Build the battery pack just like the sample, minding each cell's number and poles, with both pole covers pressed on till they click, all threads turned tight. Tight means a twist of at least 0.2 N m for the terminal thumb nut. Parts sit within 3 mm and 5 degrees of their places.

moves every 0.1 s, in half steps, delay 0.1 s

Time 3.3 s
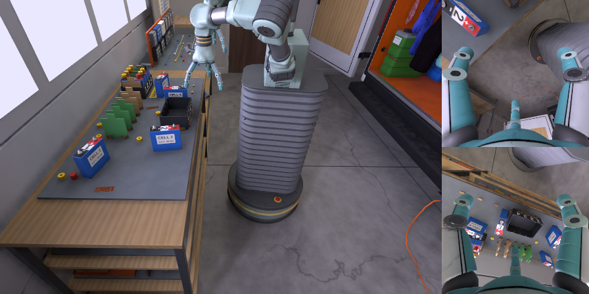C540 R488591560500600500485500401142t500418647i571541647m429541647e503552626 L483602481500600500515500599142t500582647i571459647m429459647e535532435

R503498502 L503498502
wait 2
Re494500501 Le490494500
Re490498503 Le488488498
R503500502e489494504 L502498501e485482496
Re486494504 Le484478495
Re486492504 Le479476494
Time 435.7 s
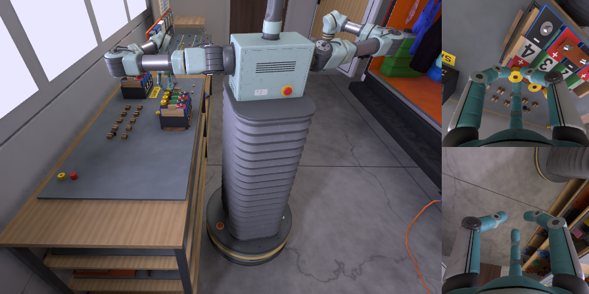C540 R637622572500600500402500518034t500475646i522512647m478512647e684574521 L430640543500600500587500452019t500517646i514491645m483493647e399584480

L498498496500528500500
L498498496500548500500i483518487m530507483
L498498496500564500500
L497498498500572500500
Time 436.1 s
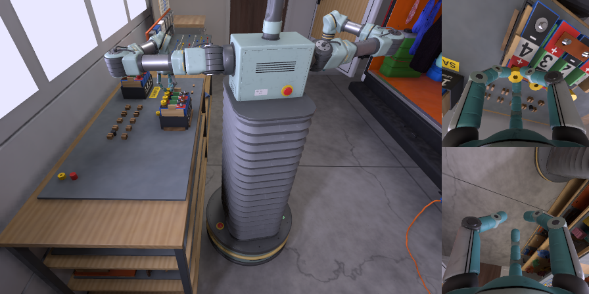C540 R637622572500600500402500518034t500475646i522512647m478512647e684574521 L430640543500600500576500436019t500517646i514491645m483493647e399583480

L497498498500570500500
L497498498500556500500t499481490i485521487m531505483
L498498499500536500500t499481490i484523486m530503484
Lt499481490m530500484
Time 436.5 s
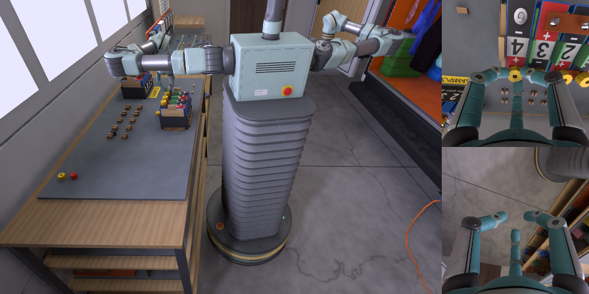C540 R637622572500600500402500518034t500475646i522512647m478512647e684574521 L430640543500600500553500415019t500517646i514489645m484497646e399583480

Lt499481490i485525485
Lt499481490i486526485m531498484
hold
Lt499485493i486519489m524500488
Lt500495498i495506497m508501497
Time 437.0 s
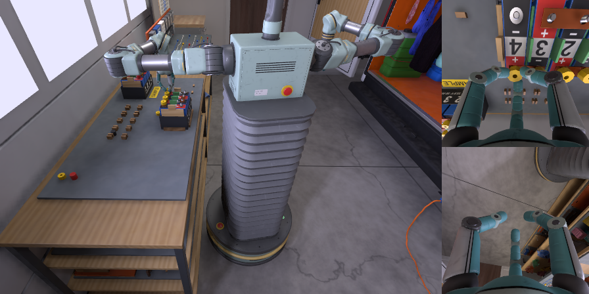C540 R637622572500600500402500518034t500475646i522512647m478512647e684574521 L430640543500600500550500414019t500518646i514488645m483497646e399583480

L501496498t500501500i501500500m499500500
Lt500502500i502499500m498498500
Lt500503500i503499500m498497500
Lt500504500i504499500m498497500
Lt500506500i507499501m495493500
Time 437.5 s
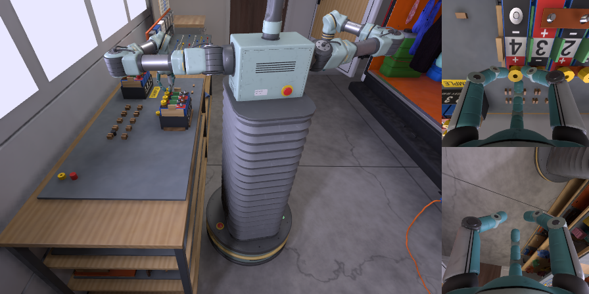C540 R637622572500600500402500518034t500475646i522512647m478512647e684574521 L430640543500600500550500413026t500521646i516486646m480496646e399583480

Li505500501m496492500
Li504501501m498493500
hold
hold
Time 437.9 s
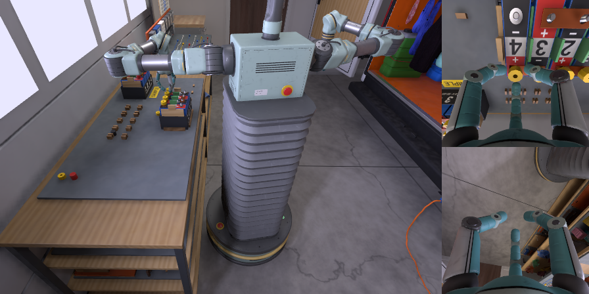C540 R637622572500600500402500518034t500475646i522512647m478512647e684574521 L430640543500600500550500413035t500526646i522487647m477488646e399583480

hold
L501494498
L501490498
L501482498
L500476497
L500470497
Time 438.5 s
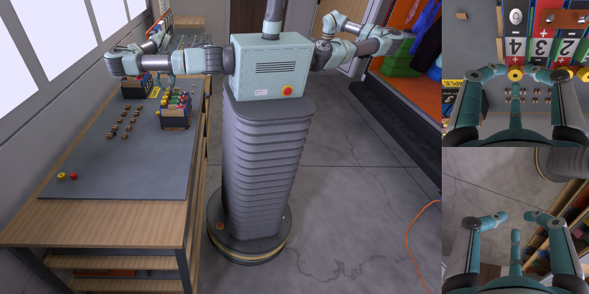C540 R637622572500600500402500518034t500475646i522512647m478512647e684574521 L430638543500600500550500413035t500526646i522487647m477488646e399583480

L500468497
L500466497
L501464498
L501466498
